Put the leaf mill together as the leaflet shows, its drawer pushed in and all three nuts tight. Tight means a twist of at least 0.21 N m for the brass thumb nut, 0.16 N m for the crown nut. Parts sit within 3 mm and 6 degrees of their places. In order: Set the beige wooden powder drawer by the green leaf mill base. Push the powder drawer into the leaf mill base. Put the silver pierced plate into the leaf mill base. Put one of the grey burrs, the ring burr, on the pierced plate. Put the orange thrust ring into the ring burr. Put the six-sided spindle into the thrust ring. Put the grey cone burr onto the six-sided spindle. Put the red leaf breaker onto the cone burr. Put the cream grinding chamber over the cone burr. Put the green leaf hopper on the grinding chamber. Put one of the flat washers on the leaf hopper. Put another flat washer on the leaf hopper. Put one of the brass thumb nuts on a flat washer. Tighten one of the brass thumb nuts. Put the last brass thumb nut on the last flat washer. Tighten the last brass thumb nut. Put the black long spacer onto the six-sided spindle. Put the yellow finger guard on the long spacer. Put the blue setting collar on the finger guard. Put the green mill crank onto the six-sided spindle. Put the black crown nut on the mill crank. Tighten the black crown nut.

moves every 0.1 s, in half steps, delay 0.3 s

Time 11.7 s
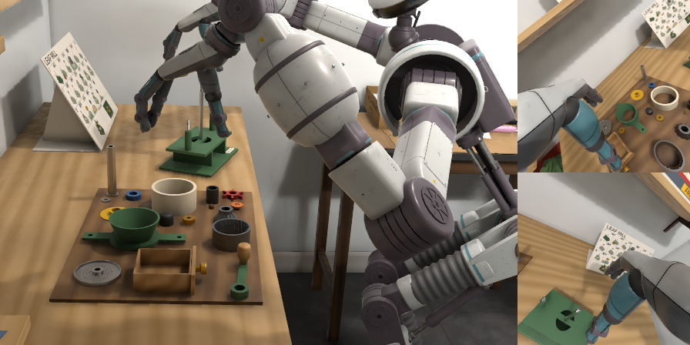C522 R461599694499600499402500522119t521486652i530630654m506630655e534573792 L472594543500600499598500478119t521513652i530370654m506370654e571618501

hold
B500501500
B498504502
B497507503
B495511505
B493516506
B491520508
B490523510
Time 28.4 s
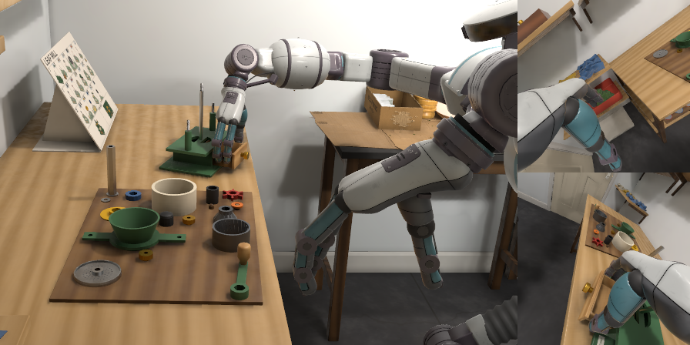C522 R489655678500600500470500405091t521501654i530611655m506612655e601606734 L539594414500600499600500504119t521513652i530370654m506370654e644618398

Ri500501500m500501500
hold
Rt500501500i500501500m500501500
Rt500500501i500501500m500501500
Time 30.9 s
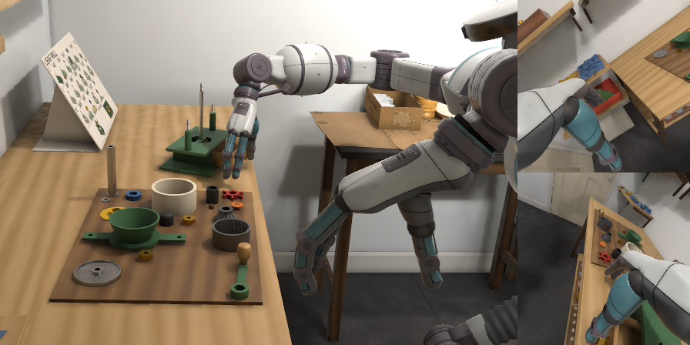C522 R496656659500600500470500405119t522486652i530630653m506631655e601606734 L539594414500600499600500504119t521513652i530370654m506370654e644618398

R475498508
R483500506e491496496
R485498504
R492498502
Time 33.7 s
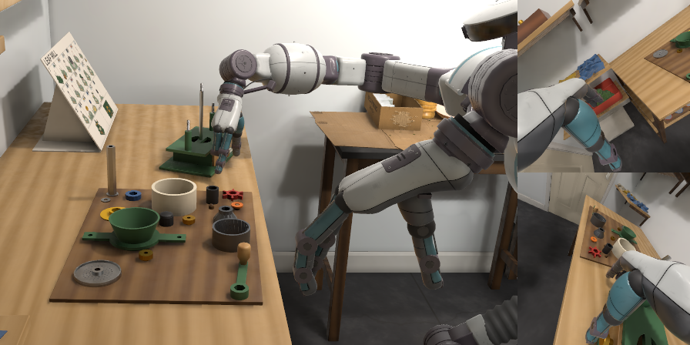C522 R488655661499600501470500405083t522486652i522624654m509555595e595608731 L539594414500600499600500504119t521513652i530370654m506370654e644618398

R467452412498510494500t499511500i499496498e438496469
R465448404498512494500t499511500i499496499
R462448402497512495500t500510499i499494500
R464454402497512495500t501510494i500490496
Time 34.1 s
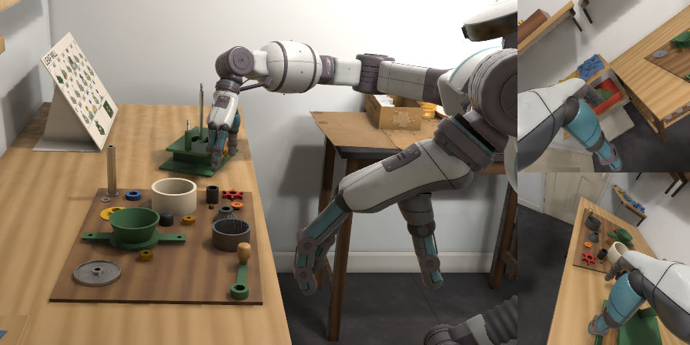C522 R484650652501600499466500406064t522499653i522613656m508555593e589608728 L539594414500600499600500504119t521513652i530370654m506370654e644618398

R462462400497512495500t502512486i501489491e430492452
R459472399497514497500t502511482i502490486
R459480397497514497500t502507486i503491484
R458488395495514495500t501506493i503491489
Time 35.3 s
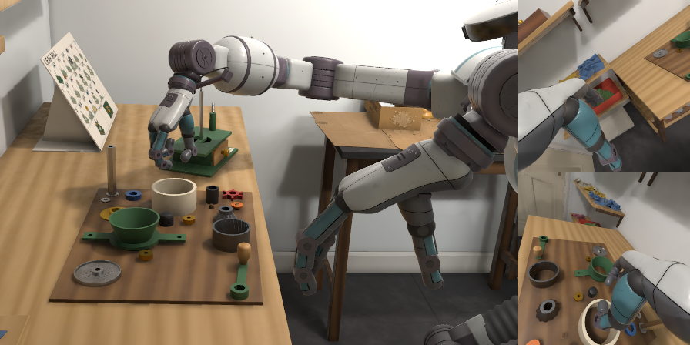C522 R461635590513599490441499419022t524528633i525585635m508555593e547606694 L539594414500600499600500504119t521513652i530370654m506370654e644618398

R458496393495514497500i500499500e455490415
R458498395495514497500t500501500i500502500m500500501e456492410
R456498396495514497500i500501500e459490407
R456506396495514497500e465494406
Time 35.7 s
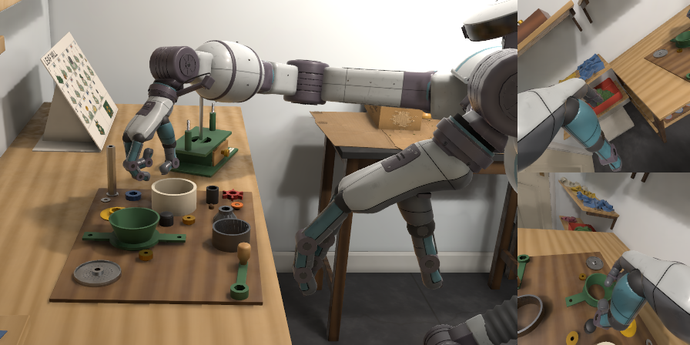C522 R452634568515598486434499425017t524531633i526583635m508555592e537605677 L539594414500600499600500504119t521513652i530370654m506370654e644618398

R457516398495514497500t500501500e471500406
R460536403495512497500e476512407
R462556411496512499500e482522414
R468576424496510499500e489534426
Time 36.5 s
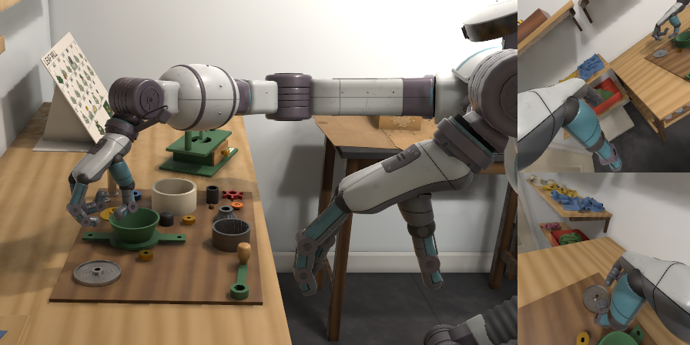C522 R437643528519596477422501437017t524532633i526584635m508555593e524606639 L539594414500600499600500504119t521513652i530370654m506370654e644618398

hold
hold
hold
R500504500
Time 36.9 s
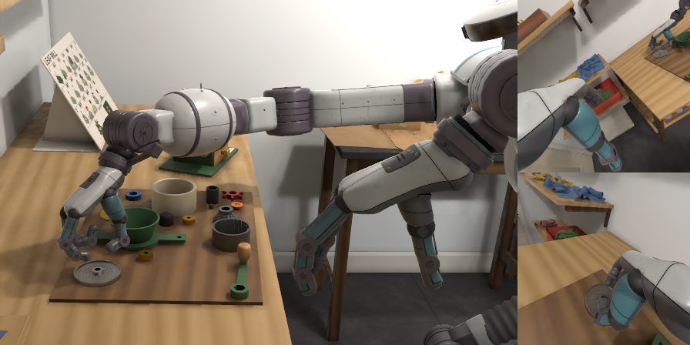C522 R435656523519595476421500439017t524532633i526584635m508555593e524612634 L539594414500600499600500504119t521513652i530370654m506370654e644618398

R499520498
R499538496
R501542496
R499532498
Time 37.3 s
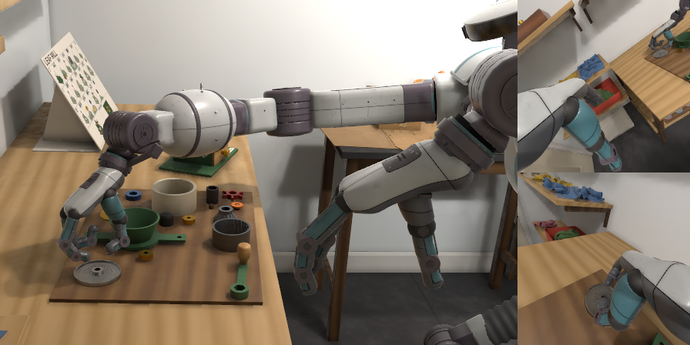C522 R434656523518595475420500440017t524532633i526584635m508555593e525612634 L539594414500600499600500504119t521513652i530370654m506370654e644618398

R498516501
hold
hold
Rt500501500i500499500
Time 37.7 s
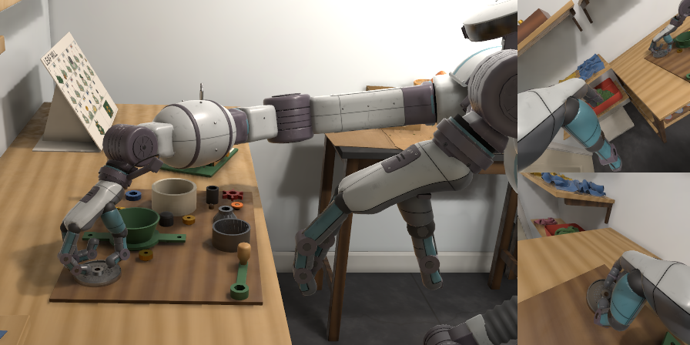C522 R434663522519595475420500440017t524532633i526584635m508555593e525616633 L538594414500600499600500504119t521513652i530370654m506370654e644618398

Rt499505500i500496500
hold
Rt500504500i501496500
Ri500496500
Ri500496500
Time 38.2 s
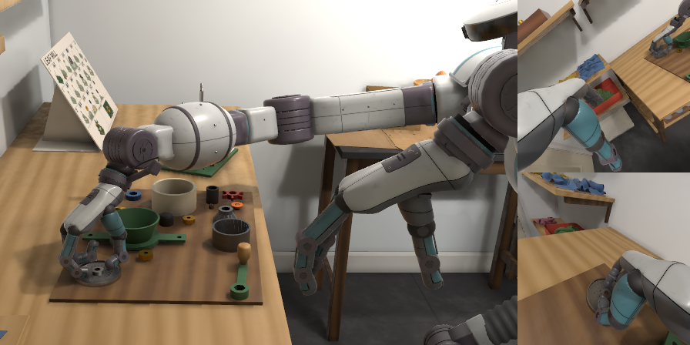C522 R434663522519595475420500440012t524536633i526581635m508555593e525617633 L539594414500600499600500504119t521513652i530370654m506370654e644618398

Rt500501500i500496500
Rt500502500i500498500
Rt500503500i500501500
Rt500504500
Rt500502499i500496499m500500499
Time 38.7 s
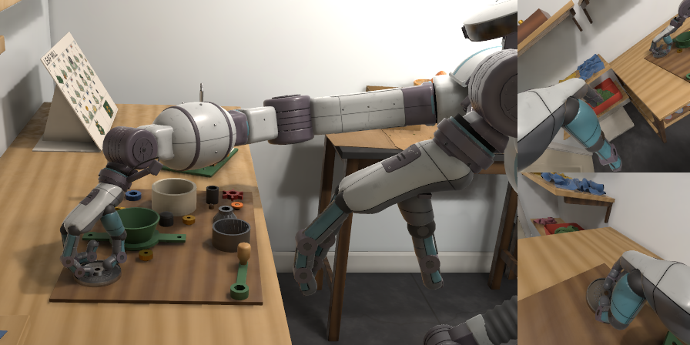C522 R434663522519595475420500440007t524538633i526577635m508555593e525617633 L539594414500600499600500504119t521513652i530370654m506370654e644618398

Rt501504498i501493498m500499496
R500500500
R500498500t500505498i501494498m500500496
R500494500m500500496
R500490500m500500496
R500488500t501506497i501493497m500500496
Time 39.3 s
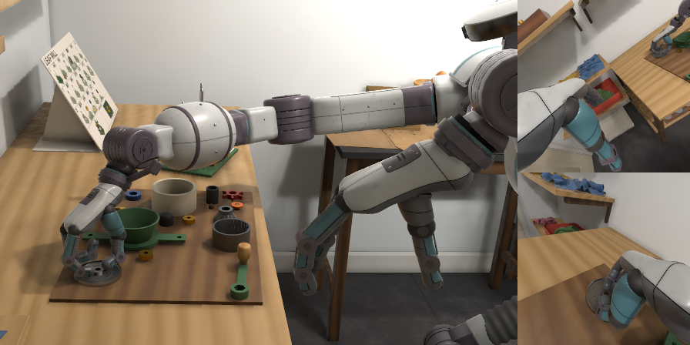C522 R434663522518595475420500440005t524539633i526576635m508554590e525617633 L539594414500600499600500504119t521513652i530370654m506370654e644618398

R500486500m500500496
R500486500m500500496
R500488500t501507497m500500496
hold
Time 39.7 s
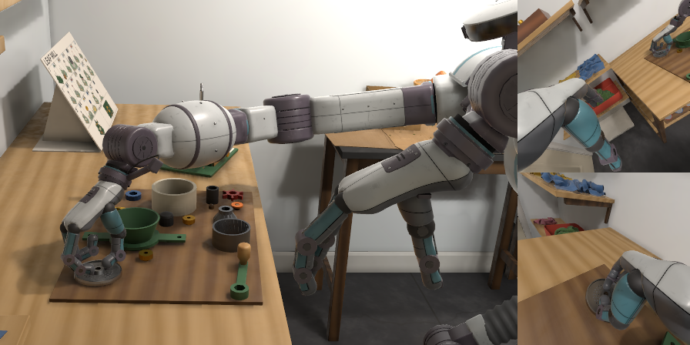C522 R434662522519595475420500440005t524539634i526575636m508554585e525616633 L539594414500600499600500504119t521513652i530370654m506370654e644618398

Rm500501498
Rm500502498
hold
R500494500t501507497
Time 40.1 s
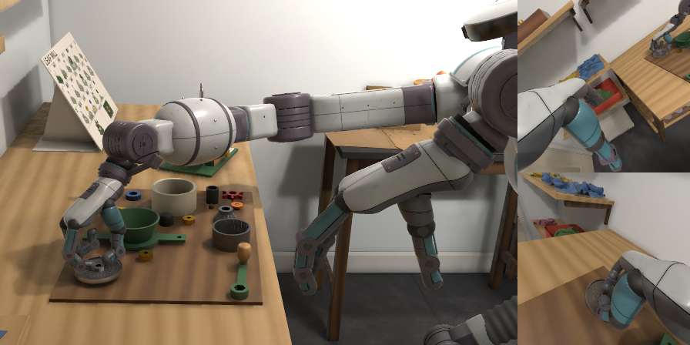C522 R434660522518595475420500440005t524539633i527575635m509554580e525615633 L539594414500600499600500504119t521513652i530370654m506370654e644618398

R502486499t502509496i502492496
R502476499t502510496i502491496
R500468500t502511495i502490495e496476501
R499458504t502513494i502489494
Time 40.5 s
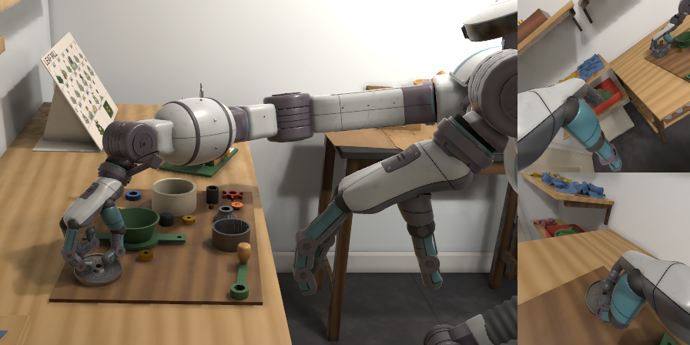C522 R434660522519595475420500440005t524540634i527575635m508556578e525615633 L539594414500600499600500504119t521513652i530370654m506370654e644618398

R502448514i502488494
R507450533t502514494i502487494
R510454562498500499500
R513464583
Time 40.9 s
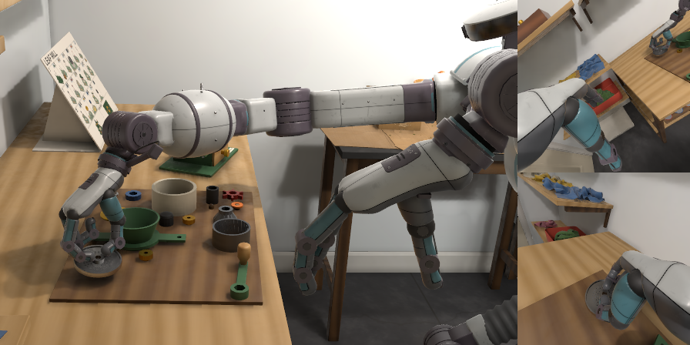C522 R434654522518595475420500440005t524540634i527575636m508556578e524611634 L539594414500600499600500504119t521513652i530370654m506370654e644618398

R516468593e516492587
R517468591498500499500e518488584
R517468591
R519468588497500497500
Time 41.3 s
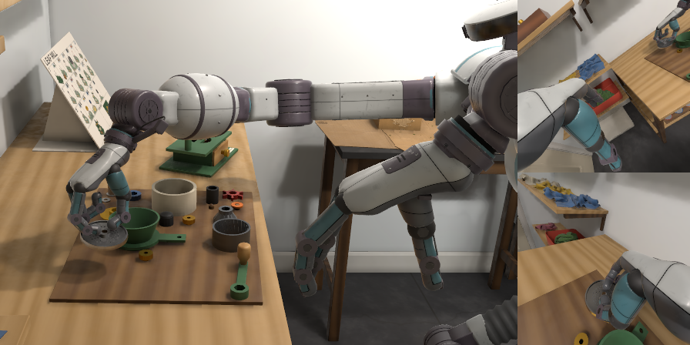C522 R436645533518595474420499440005t524540634i527574636m508556578e526609644 L539594414500600499600500504119t521513652i530370654m506370654e644618398

R519468590
R519468590499500496500e526488570
R519470590e531488571
R519468590499502498500e532490568
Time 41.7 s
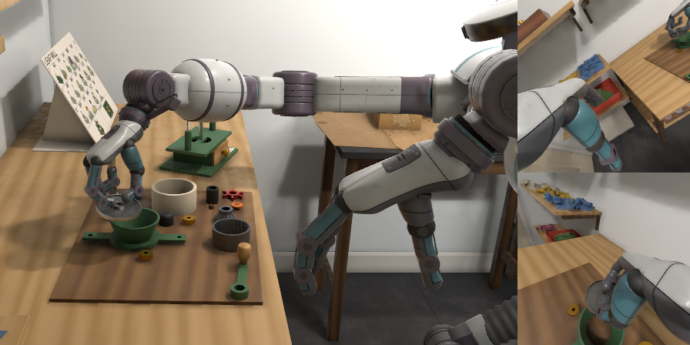C522 R439639551518595473420499440005t524540634i527574636m508556578e530608661 L539594414500600499600500504119t521513652i530370654m506370654e644618398

R521468590497502497500e531492564
R519466590e533490562
R519468588e534490557
R519468588499500498500e535490555
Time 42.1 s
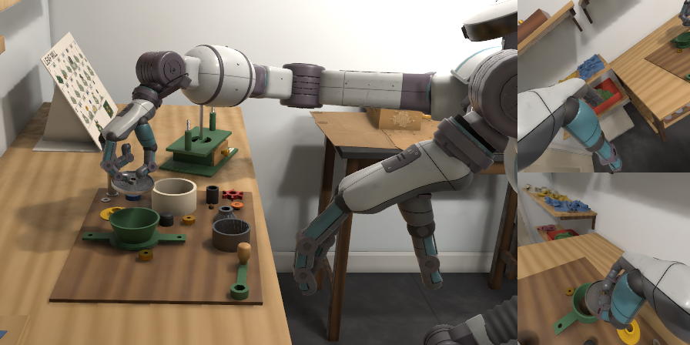C522 R443633569519594472419499441005t524540634i527574636m508556578e536606676 L539594414500600499600500504119t521513652i530370654m506370654e644618398

R519468588e534492551
R519468590499500496500e536492551
R519466588e535490547
R517466591498500499500e537488548
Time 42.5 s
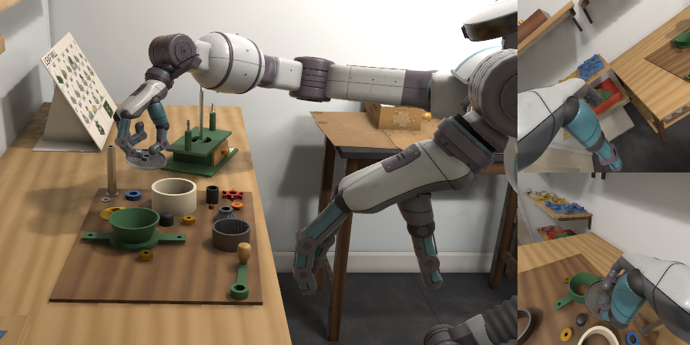C522 R447626587520594471419499442005t524540634i527574636m508556578e543604688 L539594414500600499600500504119t521513652i530370654m506370654e644618398

R519468590498500499500e539486548
R519468590t504514493i502487493
R519466588499502496500
R519468588
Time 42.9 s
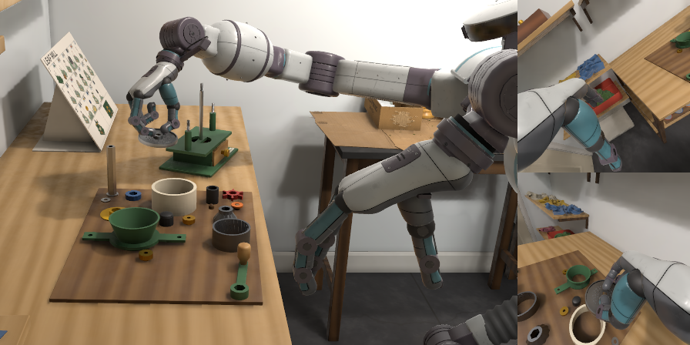C522 R451620605520593470419499442005t524540634i527574636m508556578e551603698 L539594414500600499600500504119t521513652i530370654m506370654e644618398

R519468588
R519468590499500498500
R519470590498500499500e535486532
R519474590e537488532
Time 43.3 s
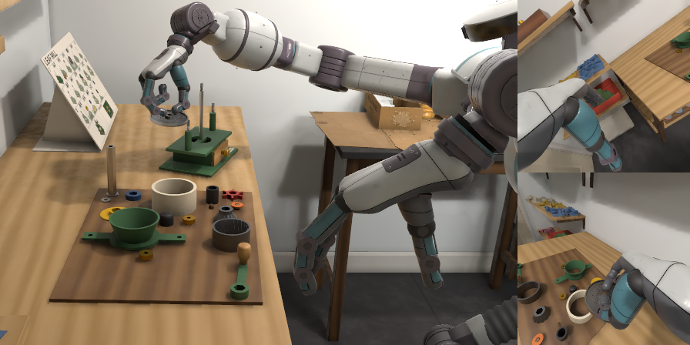C522 R455614623521592468418499443005t525540634i527574636m508556578e558601707 L539594414500600499600500504119t521513652i530370654m506370654e644618398

R519476590498500499500e534490528
R520482592e534494526
R518484594499502496500e533492524
R520486594e528492522
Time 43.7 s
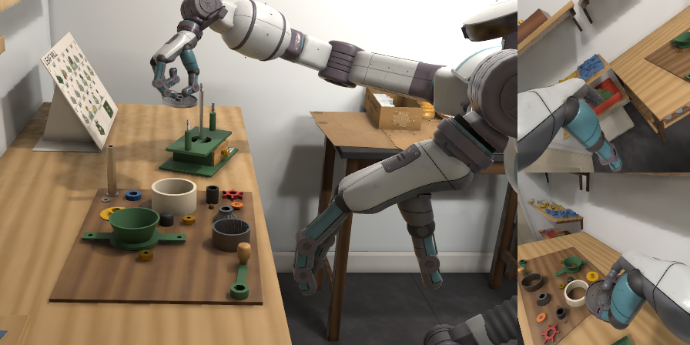C522 R459608641521592467418499443005t525540634i527574636m508556578e566599714 L539594414500600499600500504119t521513652i530370654m506370654e644618398

R520488592e530492521
R520490594499500498500e530494519
R520490592498500499500e527492518
R518494586498502499500
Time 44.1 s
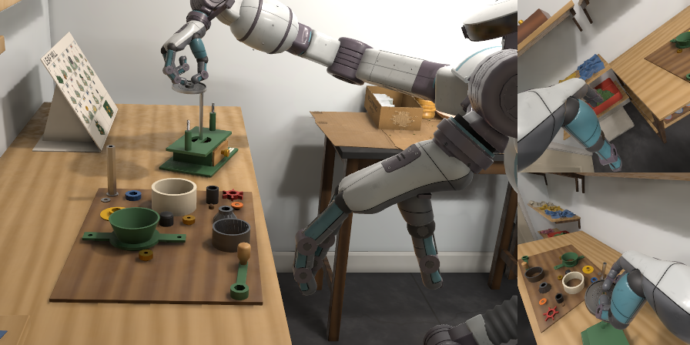C522 R463605660522591466417500444005t525540634i527574636m508556578e573597719 L539594414500600499600500504119t521513652i530370654m506370654e644618398

R515504573
R511508549
R504514524
R501512504
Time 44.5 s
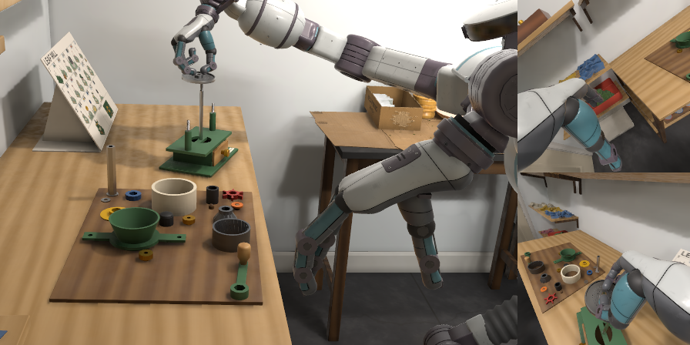C522 R466603679523591465417499445005t525540634i527574636m508556578e578596723 L539594414500600499600500504119t521513652i530370654m506370654e644618398

hold
hold
hold
hold
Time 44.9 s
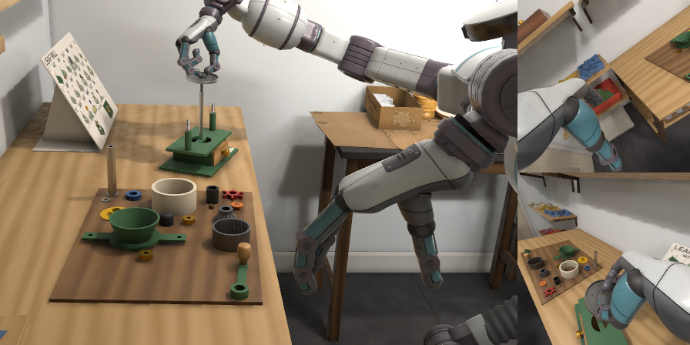C522 R468606685523591464417499445005t525540634i527574636m508556578e580597724 L539594414500600499600500504119t521513652i530370654m506370654e644618398

R499504502493500498500
R497508505488500495500
R498512507489500497500
R499508502
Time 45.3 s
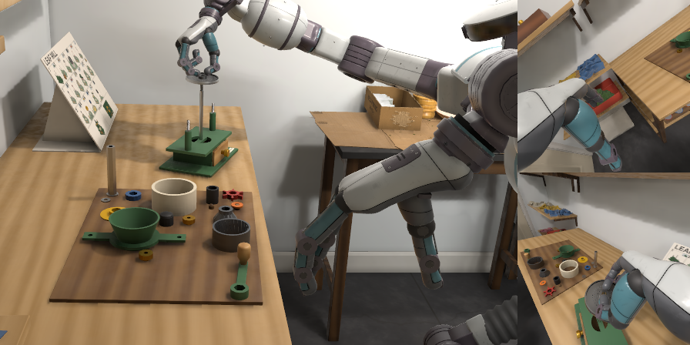C522 R468606685523591464417500445005t525540634i527574636m508556578e580597724 L539594414500600499600500504119t521513652i530370654m506370654e644618398

hold
R500498500
R500498500
hold
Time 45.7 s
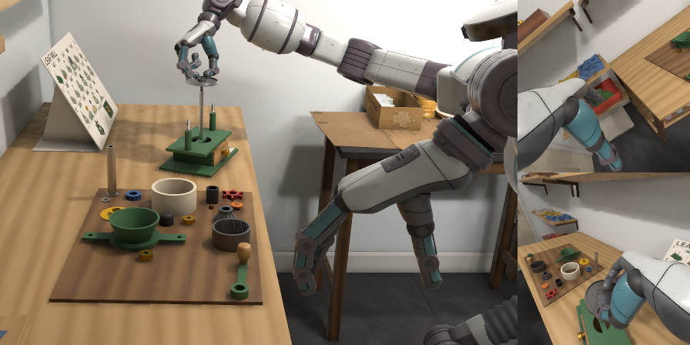C522 R467608686525588459417498445005t525540634i527574636m508556578e580599724 L538594414500600499600500504119t521513652i530370654m506370654e644618398

hold
R500500500
R500504500
R500506500
R501506502499500498500
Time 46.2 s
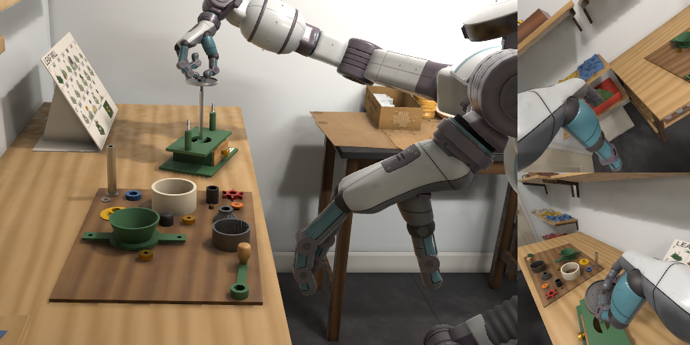C522 R467608686525588459417498445005t525540634i527574636m508556578e580599724 L539594414500600499600500504119t521513652i530370654m506370654e644618398

hold
hold
hold
R500510500
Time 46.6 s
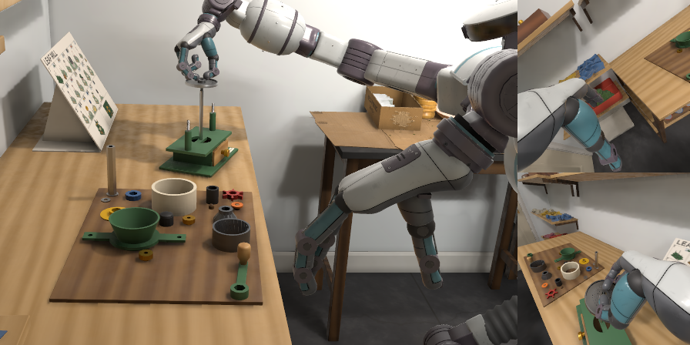C522 R467609686525588459417498445005t525540634i527574636m508556578e580599724 L539594414500600499600500504119t521513652i530370654m506370654e644618398

R500522500
R500532500
R500534500
R500544500
R500556500e510512506
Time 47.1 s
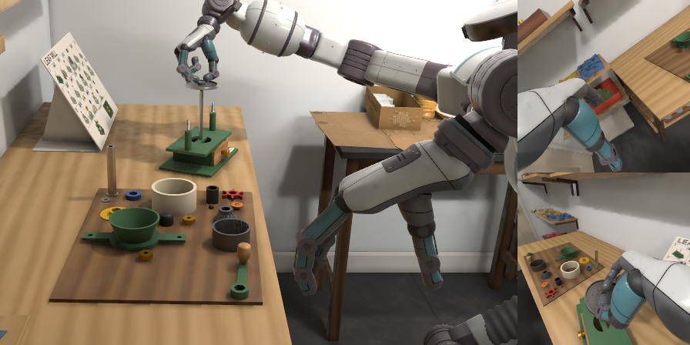C522 R467611686525588459417498445005t525540634i527574636m508556578e580600724 L539594414500600499600500504119t521513652i530370654m506370654e644618398

R500566500
R501570502
R502576501
R502576501
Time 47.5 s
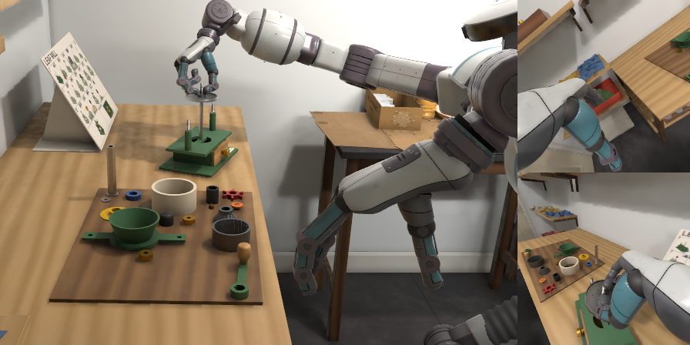C522 R467620686526588459417498445005t525540634i527574636m508556578e582603725 L539594414500600499600500504119t521513652i530370654m506370654e644618398

R502576499
R501572502502500499500e504516501
R501558502e504510501
R501538502
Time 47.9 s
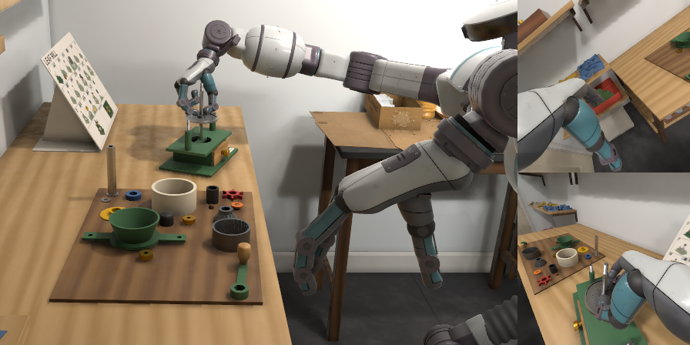C522 R467636686526587459417498445005t525540634i527574636m508556578e584608726 L539594414500600499600500504119t521513652i530370654m506370654e644618398

R502518501
hold
hold
Rt502507497i501493496
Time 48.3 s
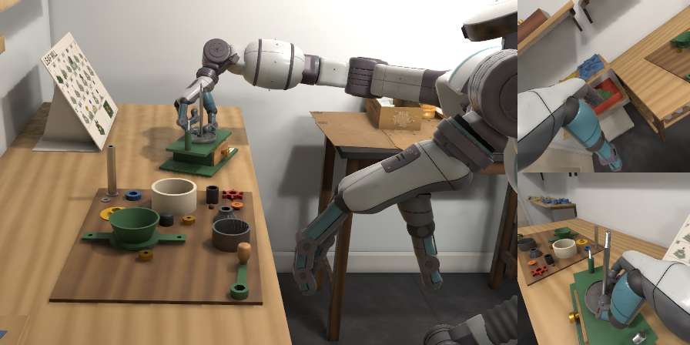C522 R467648686526588459417499445005t525540634i527574636m508556578e585611726 L538594414500600499600500504119t521513652i530370654m506370654e644618398

Rt500499500i500499500
Ri500501500
hold
Rt500498500i500501500
Rt500498500i500501500
Rt500495500i499505499m500500501
Rt500494500i499507499m500499506
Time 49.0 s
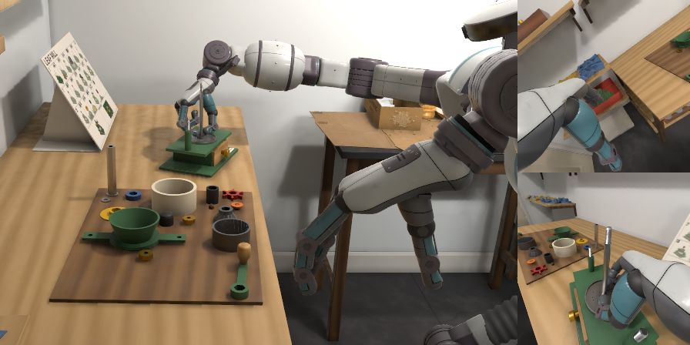C522 R468648686526588460417499445007t525539634i527576637m508556578e586611726 L539594414500600499600500504119t521513652i530370654m506370654e644618398

R499500498t500496500m500500507
Ri499502499m500500507
Rt499500500m500500507
Rm500499506
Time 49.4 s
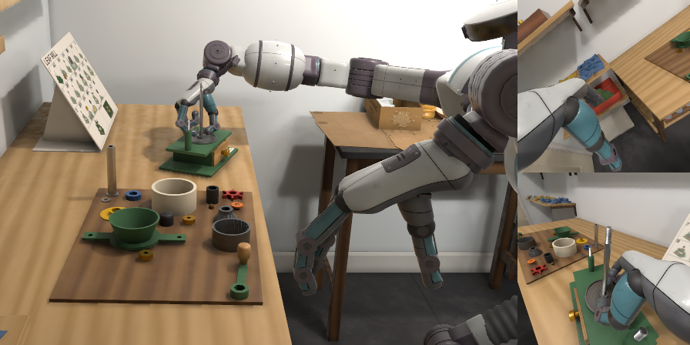C522 R468648686526588460417499445014t525534634i526581636m508555582e586611726 L539594414500600499600500504119t521513652i530370654m506370654e644618398

Rm500499505
Rt500501499m500499503
hold
R500496500m500500501
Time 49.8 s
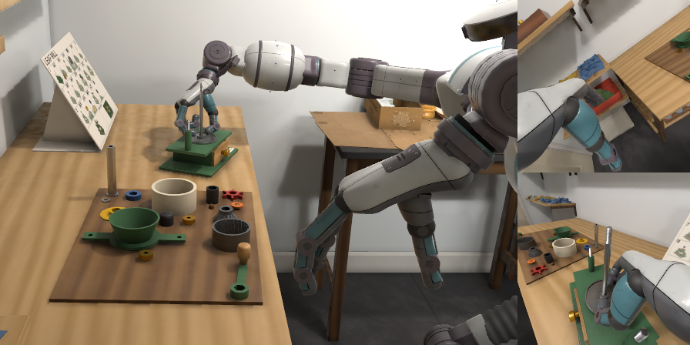C522 R468648686526588460417499445015t524533634i526582635m508555590e586611726 L539594414500600499600500504119t521513652i530370654m506370654e644618398

R500474500
R500444500
R500412500
R499394498e489464499
R499386498
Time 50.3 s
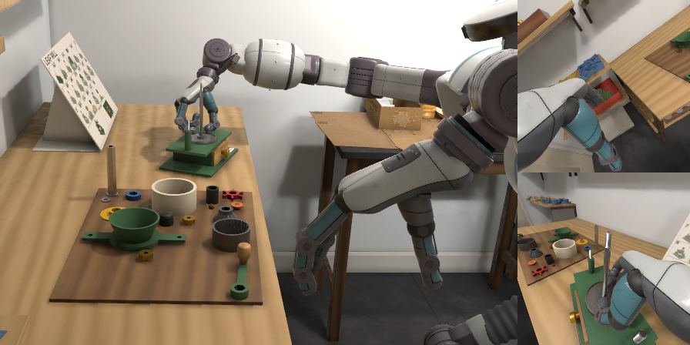C522 R468645686526588460417499445014t524534633i526582635m508554593e586611726 L539594414500600499600500504119t521513652i530370654m506370654e644618398

R499386498t500498500i500502500
R500388494t500494500i499506500
R504398482t500491501i499509500
R514444449t499489504i498510504e505478503
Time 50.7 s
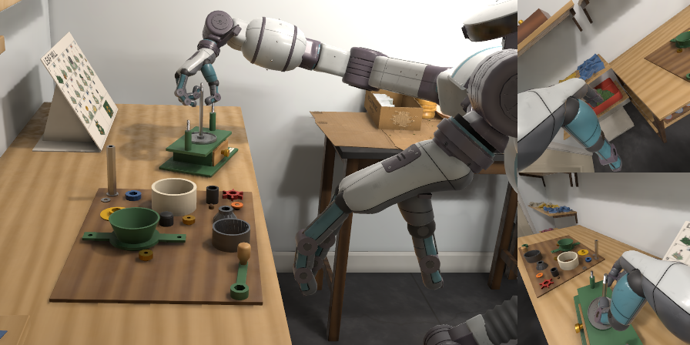C522 R468621685526588460417499445014t524534633i526583635m508554593e583603725 L539594414500600499600500504119t521513652i530370654m506370654e644618398

R520492412502502501500t497489510i497510509e520496511
R526524394t496489514i498507512e526512514
R527528390502504501500t498491515i498510515e524512512
R527530390502504501500t502491510
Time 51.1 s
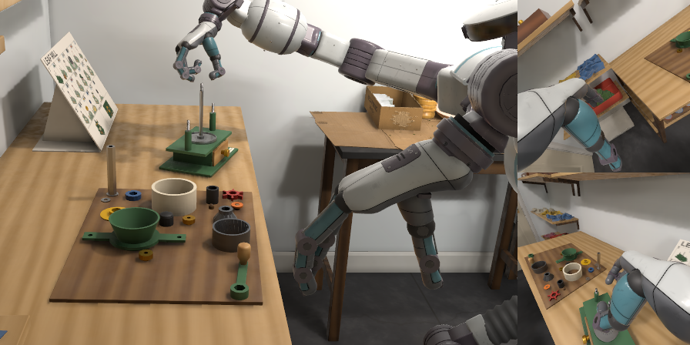C522 R469608679525588460417499445029t524524635i524593638m508554593e581599725 L539594414500600499600500504119t521513652i530370654m506370654e644618398

R527528388503502503500t502489505i499511505
R525528390503502503500t501490502i500511501
R525528390t501491500i500510500
R525528390502504501500t500493500e490504494
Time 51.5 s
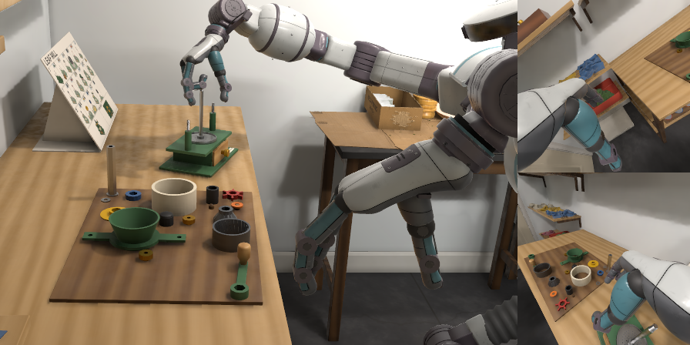C522 R475613657523590462415500447048t522511652i521605654m508554593e585600727 L539594414500600499600500504119t521513652i530370654m506370654e644618398

R523530389t499496500i500502500e483502490
R523528389502502501500
R523528391502502501500
R523528391502504501500
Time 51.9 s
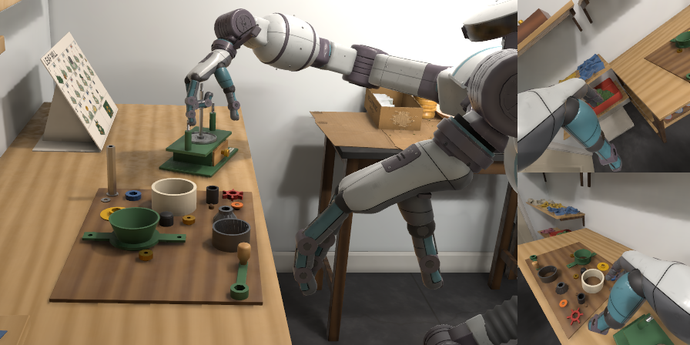C522 R480619635521591464414500449065t523500653i521616654m508554593e584603726 L539594414500600499600500504119t521513652i530370654m506370654e644618398

R523528391503504503500e462508475
R523528391e457506470
R523526391503502503500e454506467
R525528390502502501500e448510460
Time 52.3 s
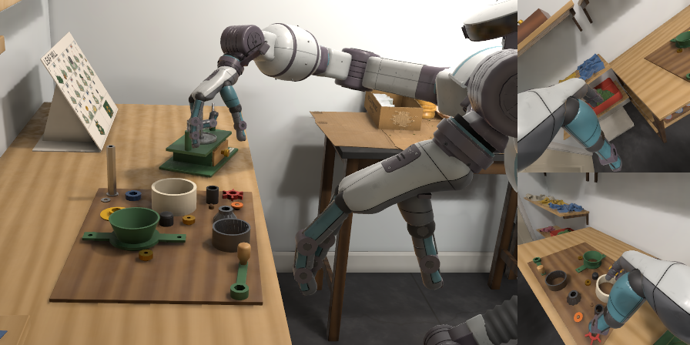C522 R484625612520592465413500450066t522499653i521616654m508554593e578604722 L539594414500600499600500504119t521513652i530370654m506370654e644618398

R523528391502504501500e444512453
R523528391502504501500e444512451
R523528391503502503500e442512445
R524534393505502503500e441516439
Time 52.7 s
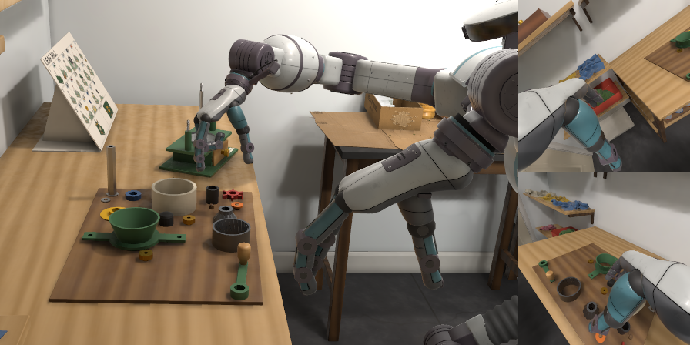C522 R489630590519593467412500452066t522499653i521616654m508554593e568606715 L539594414500600499600500504119t521513652i530370654m506370654e644618398

R521542399e445520438
R516546428502502501500
R510546460
R504528484
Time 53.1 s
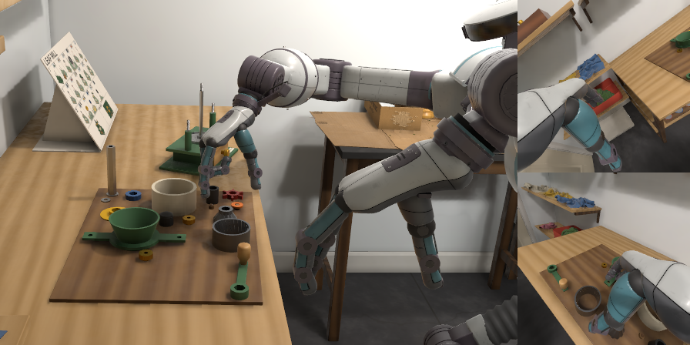C522 R494637569517594469412501453066t522499653i521616654m508554593e556608704 L539594414500600499600500504119t521513652i530370654m506370654e644618398

hold
R500500500
hold
hold
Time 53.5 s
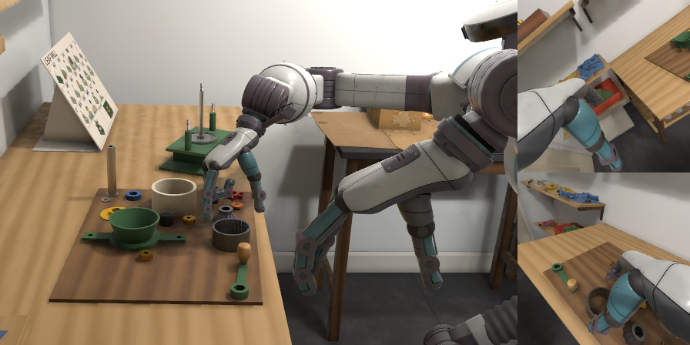C522 R496644561516594470411501454066t522499653i521616654m508554593e551613697 L539594414500600499600500504119t521513652i530370654m506370654e644618398

R499518502
R499536502
R499548502498500501500
R498546501
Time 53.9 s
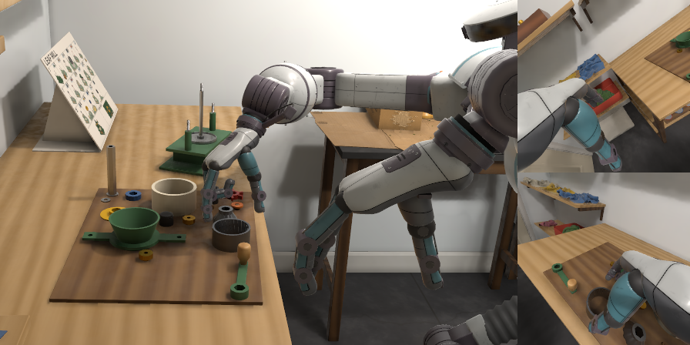C522 R496644561516594470411500454066t522499653i521616654m508554593e551613697 L539594414500600499600500504119t521513652i530370654m506370654e644618398

R501538502e507514502
R500528500e505508503
R500514500
hold
